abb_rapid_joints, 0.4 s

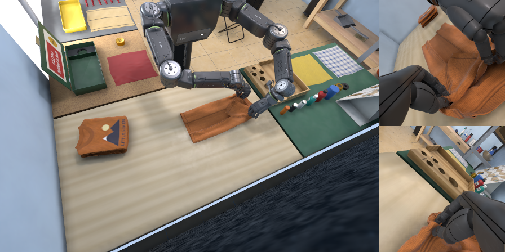R joints 75 9 -87 82 89 -50 -23, 471 148 48, 0 6 -100, 0 100 6, 0, tips 12 29 104, 17 43 106, 2 41 107, -10 38 102, -23 40 92. L joints 84 31 -96 59 124 -65 -73, 602 144 47, 0 3 -100, 0 100 3, 0, tips 11 -36 104, 18 -46 105, 4 -46 106, -11 -40 102, -23 -42 92. Torso joints 635. Base. Camera 907 -431 819, -40 26 -88, 41 91 8
T_ROB_R: MoveAbsJ [74.8,8.9,-86.9,81.9,89.4,-50.3,-22.7], vmax, fine, tool0;
T_ROB_R: g_MoveTo 0.4;
T_ROB_R: Set_thumb [11.8,29.0,104.5];
T_ROB_R: Set_index [17.4,42.7,105.6];
T_ROB_R: Set_middle [1.9,41.4,106.6];
T_ROB_R: Set_ring [-10.3,38.4,102.4];
T_ROB_R: Set_little [-22.7,40.0,91.9];
T_ROB_L: MoveAbsJ [83.9,31.2,-96.2,59.1,124.5,-65.1,-72.5], vmax, fine, tool0;
T_ROB_L: g_MoveTo 0.0;
T_ROB_L: Set_thumb [10.5,-36.0,103.9];
T_ROB_L: Set_index [17.8,-46.0,105.3];
T_ROB_L: Set_middle [3.9,-46.5,105.6];
T_ROB_L: Set_ring [-10.5,-40.4,102.3];
T_ROB_L: Set_little [-23.3,-41.8,92.1];
Set_torso [634.7];
Set_base [0.0,0.0,0.0];

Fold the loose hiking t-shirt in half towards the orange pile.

T_ROB_R: MoveAbsJ [75.0,9.8,-86.3,82.9,89.8,-50.5,-22.7], vmax, fine, tool0;
T_ROB_R: g_MoveTo 0.0;
T_ROB_R: Set_thumb [17.6,63.2,86.2];
T_ROB_R: Set_index [15.9,23.3,95.5];
T_ROB_R: Set_middle [5.1,28.2,98.9];
T_ROB_R: Set_ring [-10.3,38.5,102.3];
T_ROB_R: Set_little [-23.1,40.7,91.9];
T_ROB_L: MoveAbsJ [84.6,31.0,-96.0,59.4,124.3,-65.5,-71.6], vmax, fine, tool0;
T_ROB_L: Set_thumb [17.8,-66.9,85.7];
T_ROB_L: Set_index [15.8,-27.5,96.4];
T_ROB_L: Set_middle [4.2,-35.8,100.5];
T_ROB_L: Set_ring [-10.6,-40.5,101.7];
T_ROB_L: Set_little [-22.6,-42.2,92.2];
Set_base [0.0,0.1,0.0];
